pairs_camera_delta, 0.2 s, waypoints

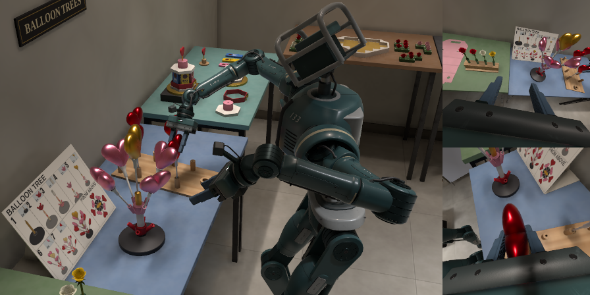R -177 3 2000, -27 95 -13, -91 -21 35, 38. L -49 108 1259, -73 37 58, 39 -47 79, 57. Base. Camera 1217, 1 -86 -51

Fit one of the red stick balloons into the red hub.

R: position x=+0 y=-20 z=-12 rotation rx=+0.0 ry=+0.0 rz=+0.1 grip=-1 | base forward=+0 left=+0 turn_left=+0.0
